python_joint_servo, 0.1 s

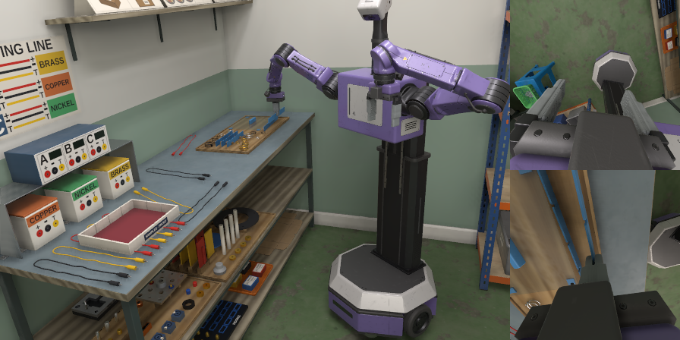R joints 143 48 -89 81 63 -70 48, 65 -762 87, 0 -1 -100, -59 81 0, 2. L joints 152 77 66 129 0 -142 111, 317 281 302, 0 0 -100, 0 -100 0, 94. Torso joints 711. Base. Camera 1372 1270 714, -45 -81 -37, -85 51 -8
right.servo_j([2.491, 0.831, -1.561, 1.410, 1.101, -1.223, 0.837])
right.gripper.move(0.002)
left.servo_j([2.653, 1.345, 1.160, 2.260, -0.002, -2.474, 1.939])
left.gripper.move(0.094)
torso.move(0.711)
base.move(0.000, 0.000, 0.000)

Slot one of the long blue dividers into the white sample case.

right.servo_j([2.467, 0.740, -1.511, 1.488, 1.089, -1.209, 0.873])
right.gripper.move(0.000)
left.servo_j([2.653, 1.345, 1.161, 2.260, -0.002, -2.473, 1.939])
